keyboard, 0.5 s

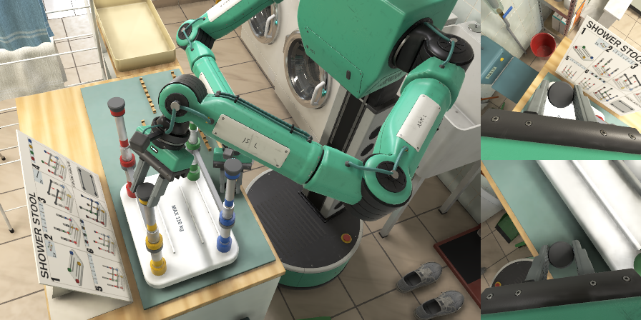R 57 1033 711, -1 86 -50, -100 0 1, 36. L -125 677 445, -34 86 -37, -74 0 67, 38. Base. Camera 1906, 7 78 62, 100 -8 0

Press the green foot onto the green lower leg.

R> a1 r8 s1 e4 x10 L> z10
